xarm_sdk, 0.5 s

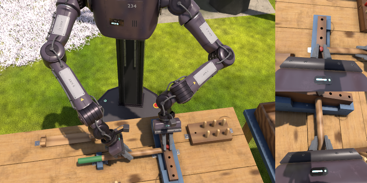R 612 76 42, 8 58 -81, 94 24 26, 23. L 574 234 73, 59 13 -80, 22 -98 0, 14. Camera 1174 151 1250, -60 -5 -80, -10 99 1
right.set_servo_cartesian([612.1, 76.0, 42.0, 162.3, -31.7, 113.8])
right.set_gripper_position(177)
left.set_servo_cartesian([574.2, 234.3, 72.9, -179.9, -36.8, 12.4])
left.set_gripper_position(108)

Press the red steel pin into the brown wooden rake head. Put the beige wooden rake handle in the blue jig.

right.set_servo_cartesian([611.3, 77.5, 42.4, 162.2, -31.7, 113.9])
right.set_gripper_position(2)
left.set_servo_cartesian([573.7, 234.1, 74.4, -180.1, -36.8, 12.5])
left.set_gripper_position(253)
